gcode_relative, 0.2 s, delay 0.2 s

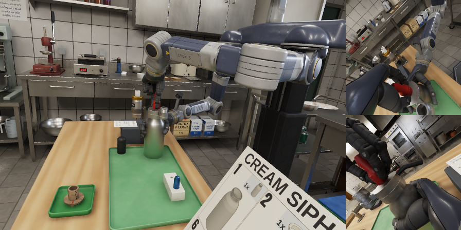R 482 22 957, 28 94 -18, 96 -28 2, 61, tips 15 11 124, 21 92 126, 5 83 124, -13 89 121, -27 97 106. L 476 -2 1057, 0 0 -100, 15 99 0, 20, tips 15 -28 124, 23 -63 125, 6 -63 125, -10 -43 56, -22 -42 51. Base. Camera 664 758 1266, -30 -90 -30, -95 29 9

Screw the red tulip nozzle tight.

T1 G91 G1 X0.3 Y-0.3 Z-0.1 A0.0 B0.0 C0.0 S46.7
T2 G91 G1 X0.1 Y-0.4 Z-0.1 A0.1 B-0.1 C-17.6 S5.1
T2 M100 (index) 0.7 -1.1 0.9
T2 M100 (middle) 0.0 -1.0 -0.7
